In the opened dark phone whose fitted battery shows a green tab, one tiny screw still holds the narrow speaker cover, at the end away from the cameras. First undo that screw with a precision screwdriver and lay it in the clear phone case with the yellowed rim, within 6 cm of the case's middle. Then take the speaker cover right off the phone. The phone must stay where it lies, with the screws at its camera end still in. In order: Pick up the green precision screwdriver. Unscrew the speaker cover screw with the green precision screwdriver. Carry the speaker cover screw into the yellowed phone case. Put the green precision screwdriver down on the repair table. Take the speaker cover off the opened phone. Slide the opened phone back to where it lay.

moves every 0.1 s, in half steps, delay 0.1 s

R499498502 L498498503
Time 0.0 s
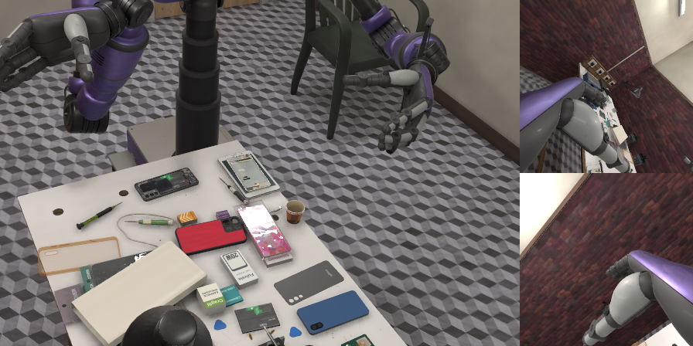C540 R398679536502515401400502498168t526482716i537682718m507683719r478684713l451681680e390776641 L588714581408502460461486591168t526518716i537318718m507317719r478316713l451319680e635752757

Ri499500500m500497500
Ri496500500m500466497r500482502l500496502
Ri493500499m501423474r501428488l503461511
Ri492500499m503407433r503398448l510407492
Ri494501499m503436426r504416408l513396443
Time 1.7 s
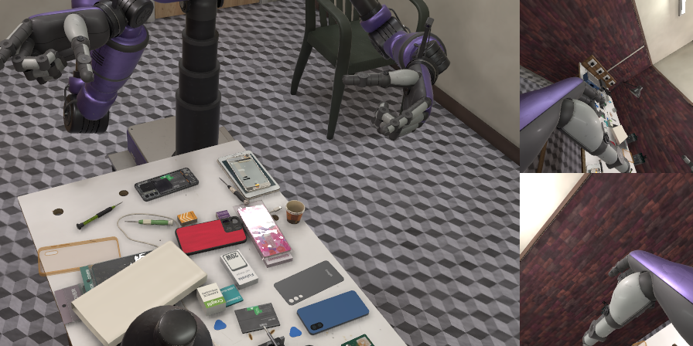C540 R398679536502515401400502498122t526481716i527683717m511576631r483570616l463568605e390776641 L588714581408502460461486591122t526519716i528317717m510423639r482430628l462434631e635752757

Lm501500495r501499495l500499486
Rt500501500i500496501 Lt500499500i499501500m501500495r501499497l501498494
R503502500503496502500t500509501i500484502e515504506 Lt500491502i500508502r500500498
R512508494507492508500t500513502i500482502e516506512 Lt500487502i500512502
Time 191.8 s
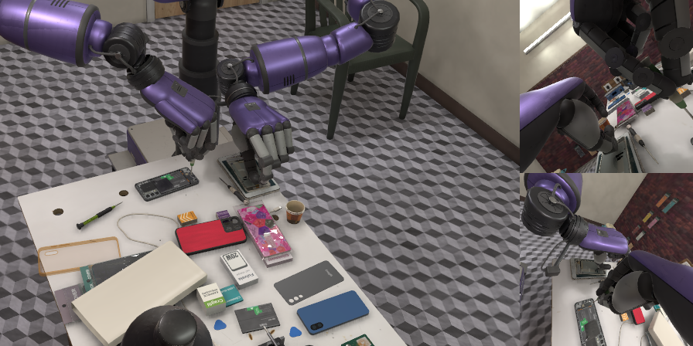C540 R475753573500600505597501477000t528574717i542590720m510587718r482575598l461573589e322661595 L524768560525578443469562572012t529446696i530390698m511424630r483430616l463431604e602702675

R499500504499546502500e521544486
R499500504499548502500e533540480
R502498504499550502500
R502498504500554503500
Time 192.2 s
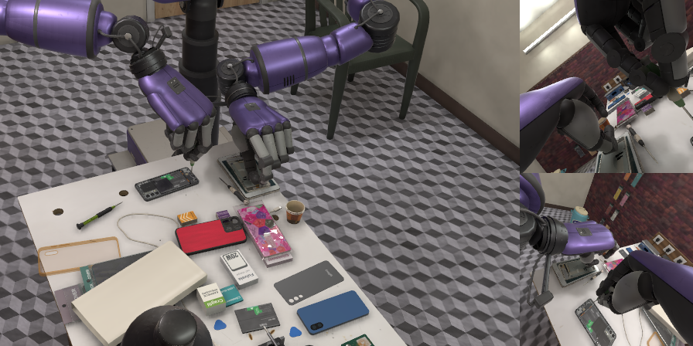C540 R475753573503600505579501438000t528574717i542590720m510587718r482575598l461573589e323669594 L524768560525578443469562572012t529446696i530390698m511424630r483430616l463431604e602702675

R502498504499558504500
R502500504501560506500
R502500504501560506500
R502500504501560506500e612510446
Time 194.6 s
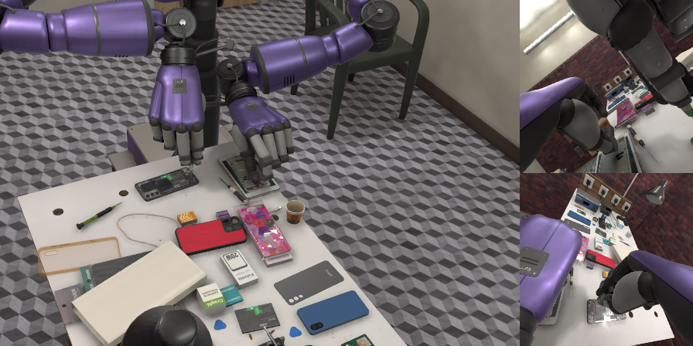C540 R476758573504600503507502400000t528574717i542590720m510587717r482575598l461573589e351676580 L524768560525578443469562572012t529446696i530390698m511424630r483430616l463431604e602702675

R498504503500482500500
R498504503500470500500
R498504503501462498500
R498504503501452498500
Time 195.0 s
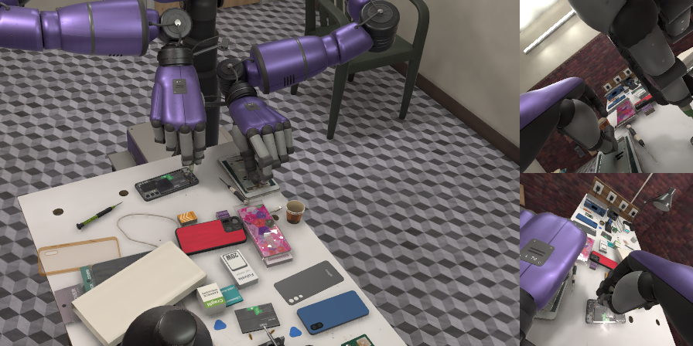C540 R476758573503600503520502402000t528574717i542590720m510587717r482575598l461573589e346674582 L524768560525578443469562572012t529446696i530390698m511424630r483430616l463431604e602702675

R496504502502444497500
R496504502501442496500e435488534
R496504502502442494500
R496504502502442494500
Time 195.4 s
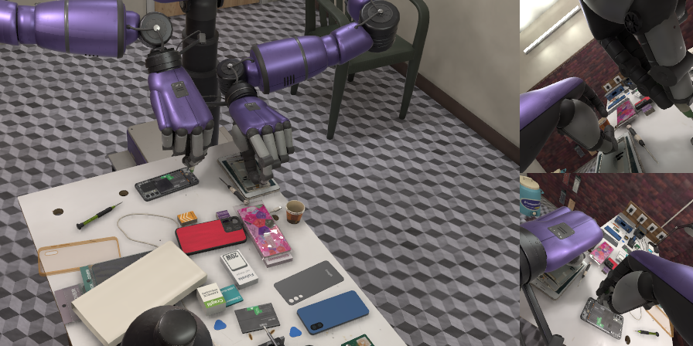C540 R476758573500600504558504419000t528574717i542589720m510587717r482575598l461573589e333671588 L524768560525578443469562572012t529446696i530390698m511424630r483430616l463431604e602702675

R496504499502444494500
R496504499502448494500
R497504500502452494500e496488502
R497504500501454496500
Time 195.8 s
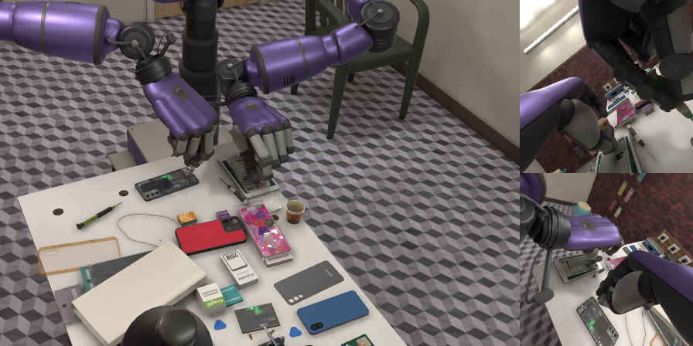C540 R476758573498600505590504457000t528574717i542590720m510587717r482575598l461573589e325667593 L524768560525578443469562572012t529446696i530390698m511424630r483430616l463431604e602702675

R497504500501454496500
R499504502502454497500
R499504502502454497500
R499504502501452498500e542508474
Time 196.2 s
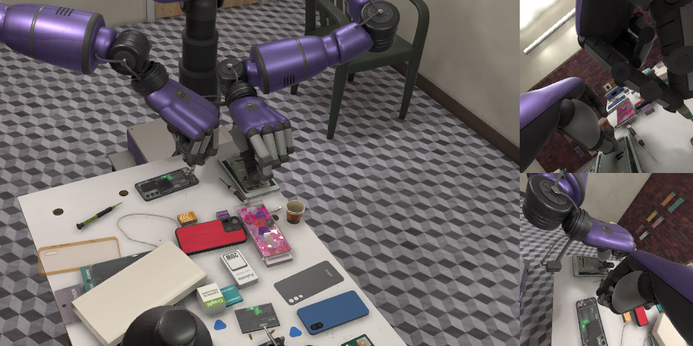C540 R476758573497600504599503489000t528574717i542590720m510587717r482575598l461573589e325667592 L524768560525578443469562572012t529446696i530390698m511424630r483430616l463431604e602702675

R499504502501448498500
R500504503503446500500
R500504503502444501500
R500504503502442501500
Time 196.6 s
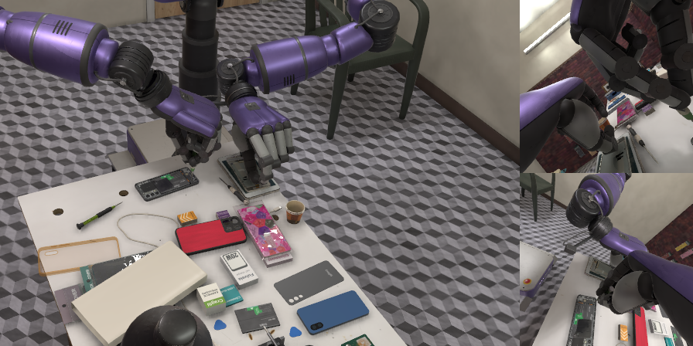C540 R476758573497600503596502529000t528574717i542590720m510587717r482575598l461573589e332668588 L524768560525578443469562572012t529446696i530390698m511424630r483430616l463431604e602702675

R502504504503440502500e593516455
R500504503502440504500
R500504503502442504500
R501504506502442504500
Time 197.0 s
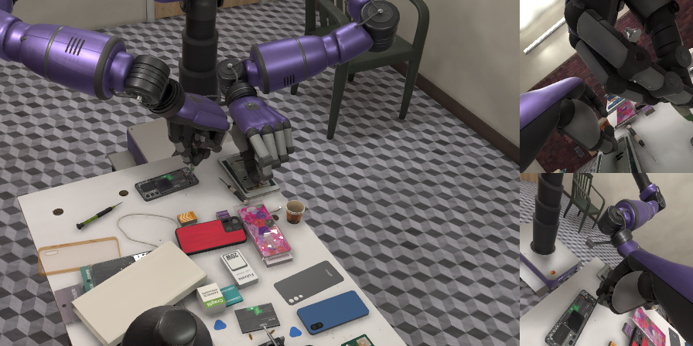C540 R476758573497600501568501573000t528574717i542590720m510587717r482575598l461573589e348672580 L524768560525578443468562572012t529446696i530390698m511424630r483430616l463431604e602702675

R502504504499442504500e606510464
R502504504499440504500
R499502504499440504500e606504472
R499504504499440504500e606492474
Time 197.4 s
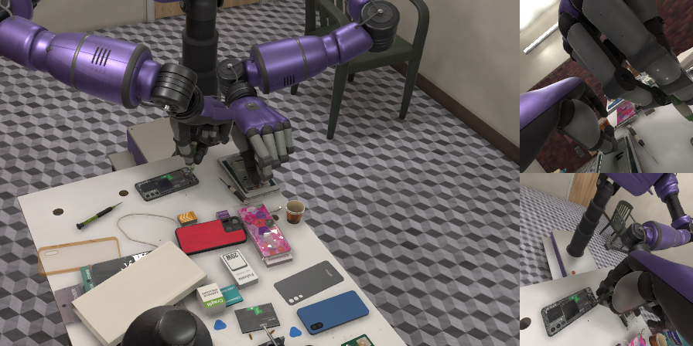C540 R476758573498600499528501596000t528574717i542590720m510587717r482575598l461573589e364672575 L524768560525578443468562572012t529446696i530390698m511424630r483430616l463431604e602702675

R499504504498440506500
R501502506498440506500e606496482
R500504503498446506500
R500502503499456504500
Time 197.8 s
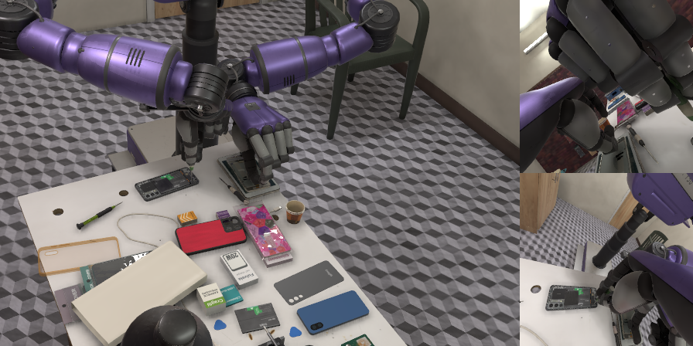C540 R476758573498600497483502598000t528574717i542590720m510587717r482575598l461573589e379669572 L524768560525578443469562572012t529446696i530390698m511424630r483430616l463431604e602702675

R499504504499466504500
R498504503499476504500e556502495
R498502503499486504500
hold
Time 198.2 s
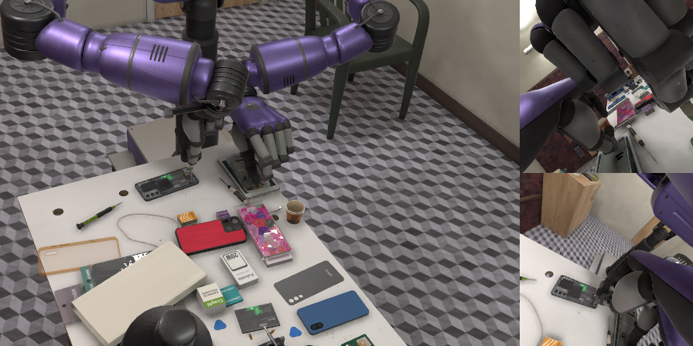C540 R476758573498600497461502592000t528574717i542590720m510587717r482575598l461573589e384669572 L524768560525578443469562572012t529446696i530390698m511424630r483430616l463431604e602702675

R499500502
R499496502
R499492502
R499488502
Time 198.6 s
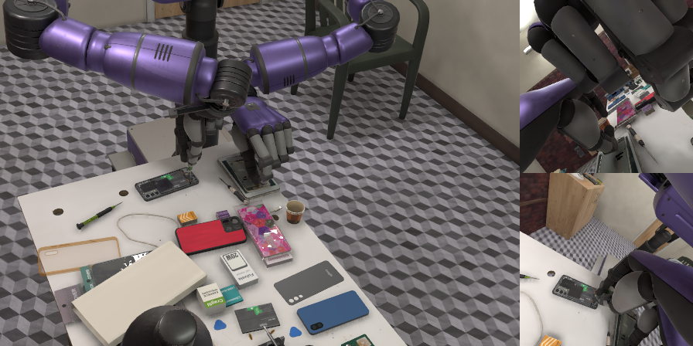C540 R476758573497600496459502591000t528574717i542590720m510587718r482575598l461573589e385668572 L524768560525578443469562572012t529446696i530390698m511424630r483430616l463431604e602702675

R499488502
R499492502
R499494502500510500500
R502496501500524500500
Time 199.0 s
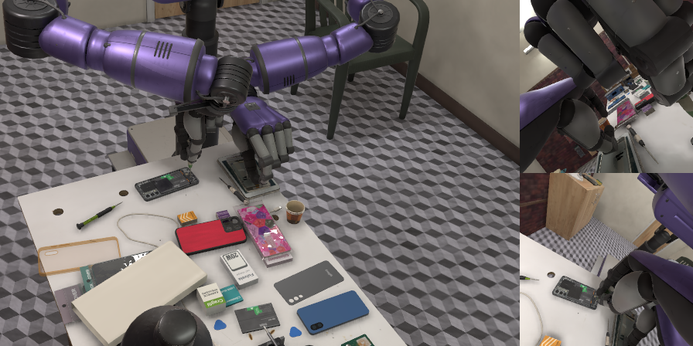C540 R476756573497600496460502592000t528574717i542590720m510587718r482575598l461573589e384667572 L524768560525578443469562572012t529446696i530390698m511424630r483430616l463431604e602702675

R500496500500542500500
R498496499501558498500
R496494499502576497500
R496492499502592497500
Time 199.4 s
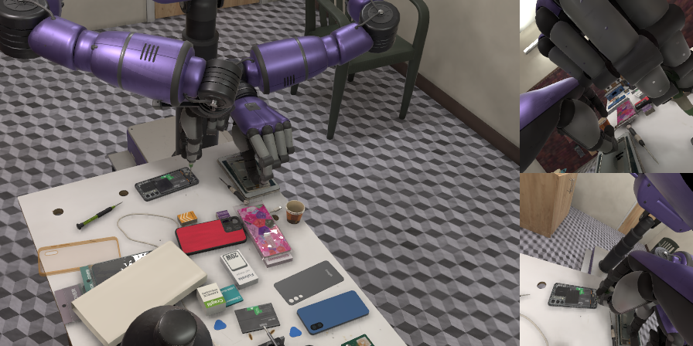C540 R477756573494600497489502599000t528574717i542590720m510587718r482575598l461573589e378669572 L524768560525578443468562572012t529446696i530390698m511424630r483430616l463431604e602702675

R494492498502598494500e390514528
R494492498503600492500e381506536
R493490500503594490500e385504541
R492492501500586490500e392504544
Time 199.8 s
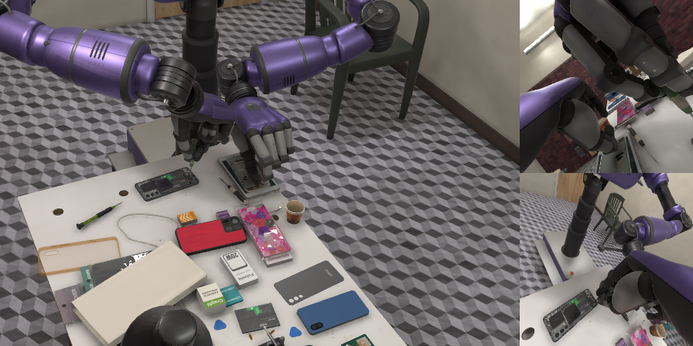C540 R476755573493600502566503575000t528574717i542590720m510587718r482575598l461573589e347669581 L524768560525578443469562572012t529446696i530390698m511424630r483430616l463431604e602702675

R493492502500578490500e408502543
R494492505500566490500e430502537
R494494505499558492500e447498531
R495498506499554494500e463496523
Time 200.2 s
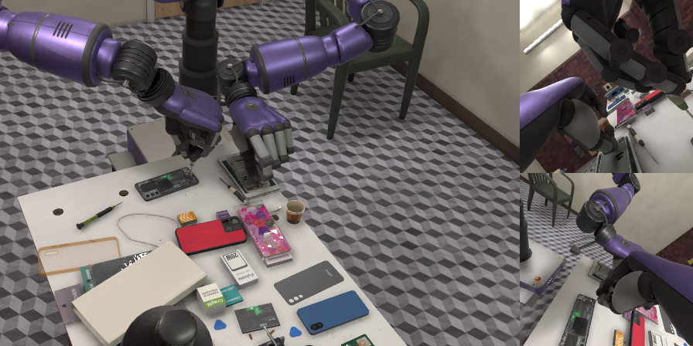C540 R475754573497600504596501528000t528574717i542590720m510587718r482575598l461573589e329666590 L524768560525578443469562572012t529446696i530390698m511424630r483430616l463431604e602702675

R496498505499550494500
R496496505499546494500
R497494508498544496500
R498496509497544498500e496492502
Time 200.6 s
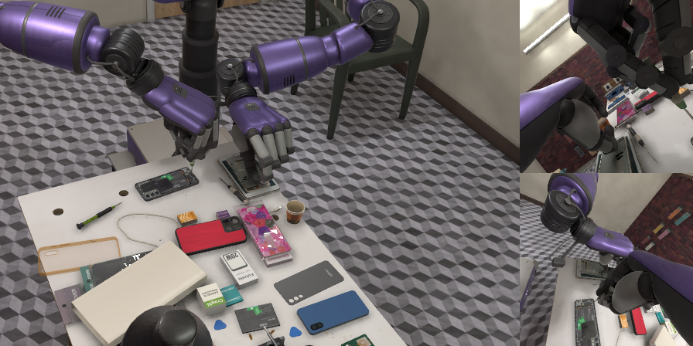C540 R475754573501600505599499488000t528574717i542590720m510587718r482575598l461573589e321665595 L524768560525578443469562572012t529446696i530390698m511424630r483430616l463431604e602702675

R498498506498544499500e502490497
R500498507498542499500
R500500507498542499500
R500500507497544500500
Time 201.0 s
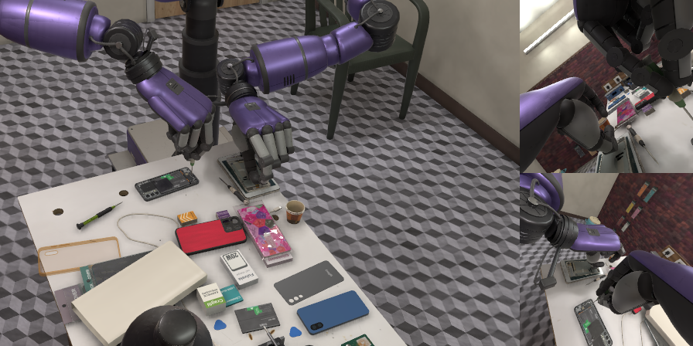C540 R475753574504600504591498459000t528574717i542590720m510587718r482575598l461573589e319664597 L524768560525578443469562572012t529446696i530390698m511424630r483430616l463431604e602701675

R500498507499546502500
R501498508499550502500e553508462
R502500507498554503500
R502500507498556503500e589504444
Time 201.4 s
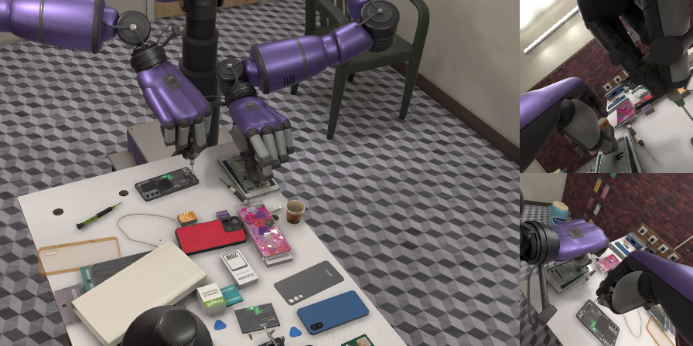C540 R475753574506600502569497428000t528574717i542590720m510587718r482575598l461573589e323666594 L524768560525578443469562572012t529446696i530390698m511424630r483430616l463431604e602701675

R504500508499560504500
R505500506498562506500
R506500505500554507500
R504500505501542508500
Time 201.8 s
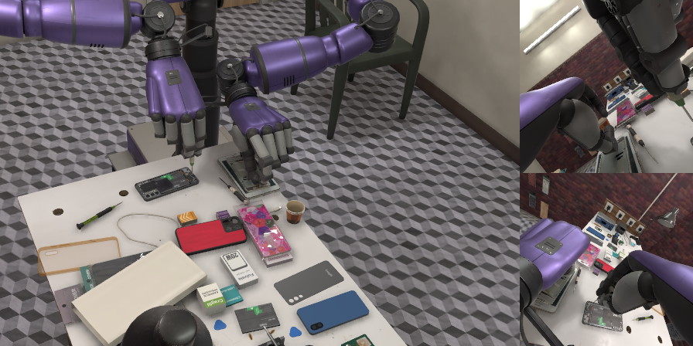C540 R476753575509600497528495404000t528574717i542590720m510587718r482575598l461573589e340668584 L524768560525578443469562572012t529446696i530390698m511424630r483430616l463431604e602702675

R502500504501524508500
R502500504500508507500
hold
hold
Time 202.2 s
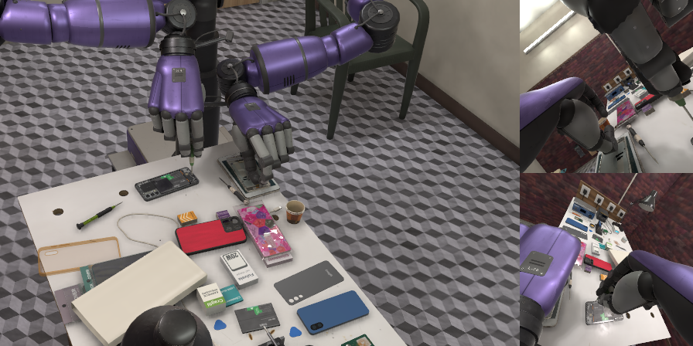C540 R476753575506600496506496400000t528574717i542590720m510587718r482575598l461573589e353670579 L524768560525578443468562572012t529446696i530390698m511424630r483430616l463431604e602702675

hold
R499506504
R499514504e510504497
R498518503
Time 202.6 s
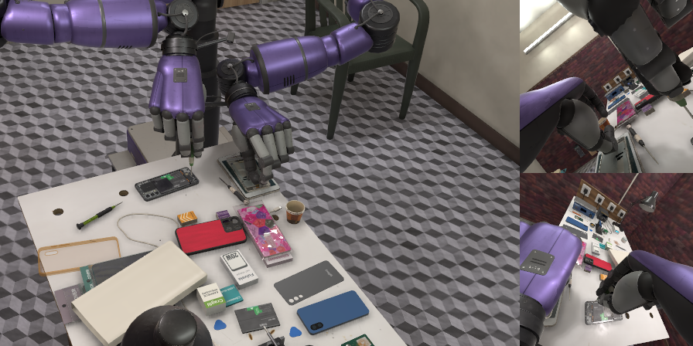C540 R476754575504600496507496400000t528574717i542590720m510587718r482575598l461573589e354669578 L524768560525578443469562572012t529446696i530390698m511424630r483430616l463431604e602702675

R499516502
R499514504
R500506503
R500502503
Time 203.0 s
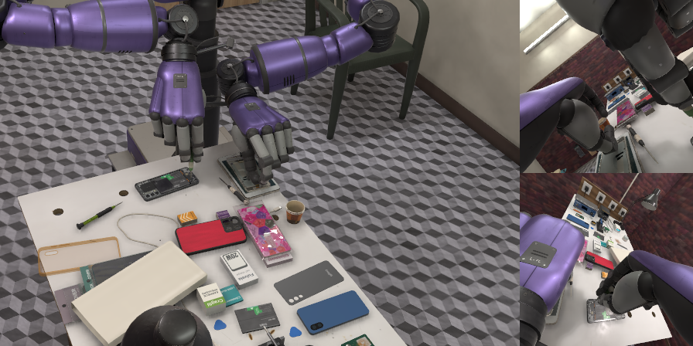C540 R476758575504600496507496400000t528574717i542590720m510587718r482575598l461573589e354671578 L524768560525578443469562572012t529446696i530390698m511424630r483430616l463431604e602702675

R498502503
R498504503
R499506502
hold
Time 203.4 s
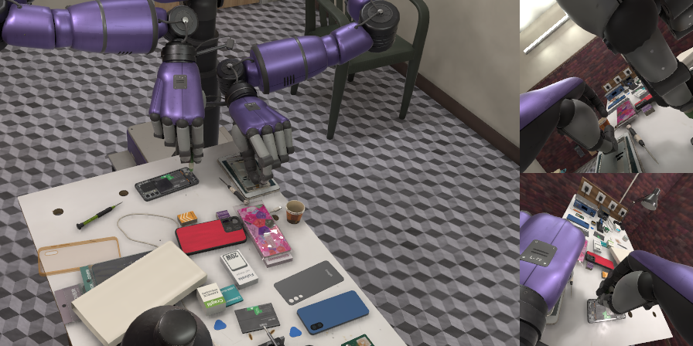C540 R476758575504600496507496400000t528574717i542590720m510587718r482575598l461573589e354671578 L524768560525578443469562572012t529446696i530390698m511424630r483430616l463431604e602702675

hold
hold
R498504503500492500500
R498504503500482500500
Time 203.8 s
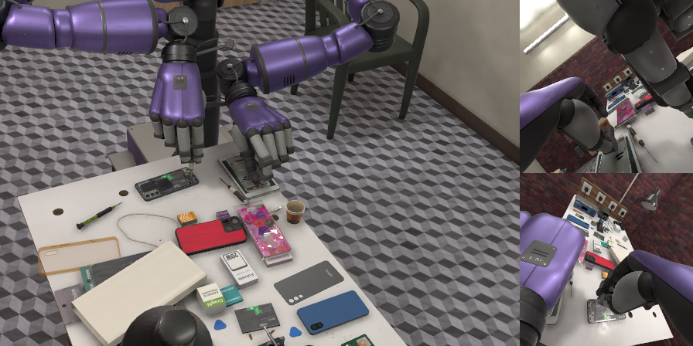C540 R476758575504600496507496400000t528574717i542590720m510587717r482575598l461573589e354671578 L524768560525578443469562572012t529446696i530390698m511424630r483430616l463431604e602702675

R495504504502472501500
R494504501501462498500
R494504501501450498500e418492536
R492504501502444497500
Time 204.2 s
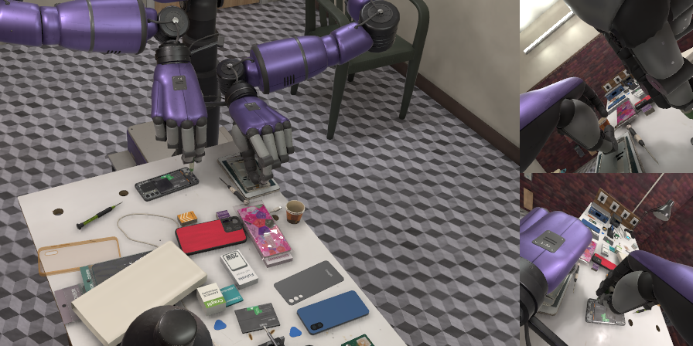C540 R476758575503600497533496406000t528574717i542589720m510587717r482575598l461573589e340669584 L524768560525578443468562572012t529446696i530390698m511424630r483430616l463431604e602702675

R491504498501442496500
R491504498502442494500
R491504498502444494500e443490537
R492504497502448494500
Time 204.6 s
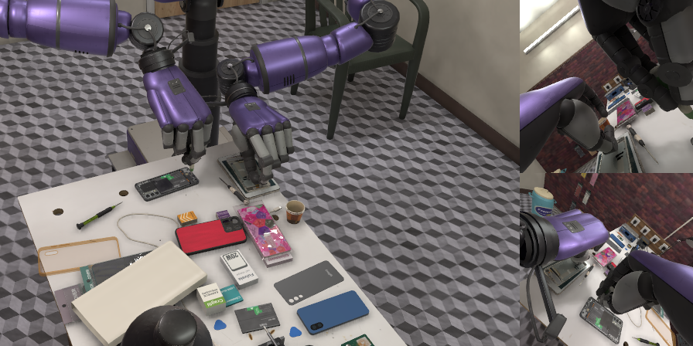C540 R475758575503600500567498426000t528574717i542589720m510587717r482575598l461573589e327667591 L524768560525578443469562572012t529446696i530390698m511424630r483430616l463431604e602702675

R494504498502454494500
R495504496502458494500e487492508
R495504496502460494500
R495504496501462496500e514490491
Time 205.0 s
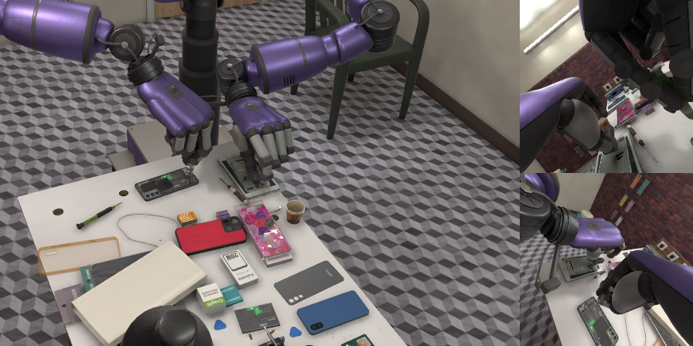C540 R475758574503600502590498457000t528574717i542589720m510587717r482575598l461573589e320663596 L524768560525578443469562572012t529446696i530390698m511424630r483430616l463431604e602702675

R497504498501462498500
R497504498501460498500
R500502497501460498500
R500502497503460500500e542528471
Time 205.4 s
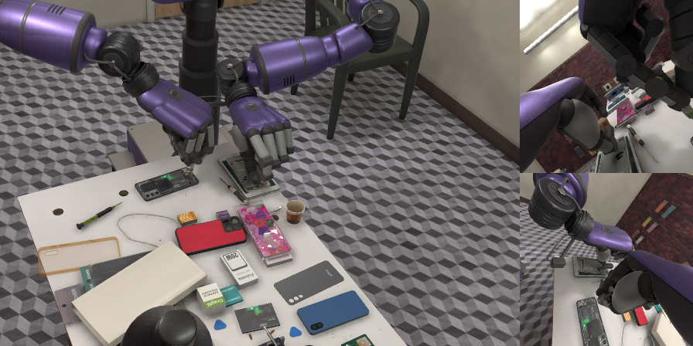C540 R474758573504600503600496492000t528574717i542589720m510587717r482575598l461573589e321662595 L524768560525578443469562572012t529446696i530390698m511424630r483430616l463431604e602702675

R500504497503458500500e546542469
R501504498503452500500
R500504500502446501500
R503502500502444501500
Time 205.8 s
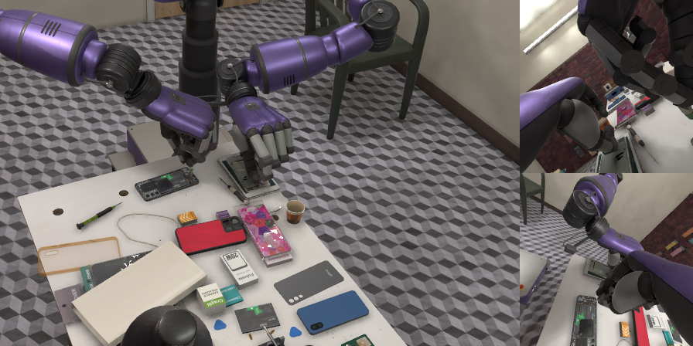C540 R474758573503600505597496523000t528574717i542589720m510587717r482575598l461573589e326667592 L524768560525578443469562572012t529446696i530390698m511424630r483430616l463431604e602702675

R503502500502442501500
R504502498503442502500e604518448
R506502499502442504500
R507498500499440504500
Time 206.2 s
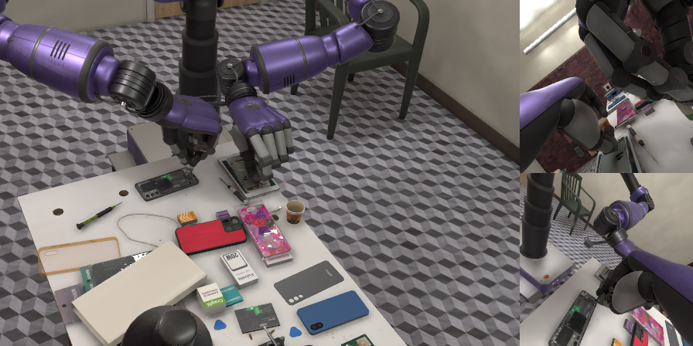C540 R474759572502600506577494563000t528574717i542590720m510587717r482575598l461573589e339670584 L524768560525578443469562572012t529446696i530390698m511424630r483430616l463431604e602702675

R506498502499440504500e621510455
R504500501499440504500
R504498501498440506500e623502465
R506498502498440506500e626494469
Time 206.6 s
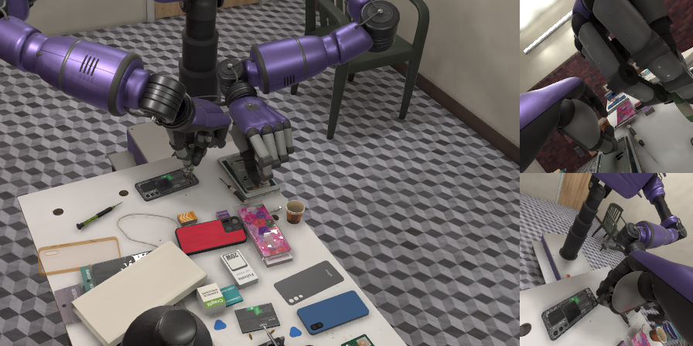C540 R475759572500600506540494591000t528574717i542590720m510587717r482575598l461573589e358672577 L524768560525578443469562572012t529446696i530390698m511424630r483430616l463431604e602702675

R508498503498440506500e621488475
R506498505498440506500e620492480
R505498504496442505500e611496485
R505498504496450505500
